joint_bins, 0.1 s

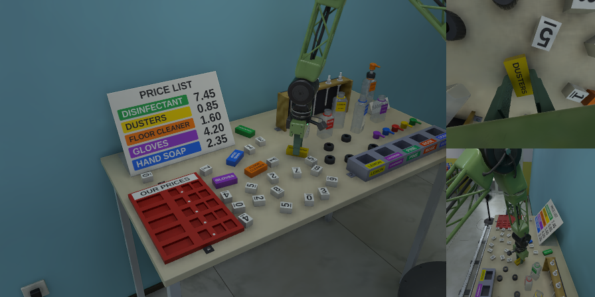R joints 14 44 125 1 11 -2, 686 -161 831, 0 0 -100, 24 97 0, 33. Torso joints 676. Base. Camera 787 985 1540, 12 -84 -52, -99 -13 -2

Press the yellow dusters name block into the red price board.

128 127 128 128 129 128 0 128 128 128 128
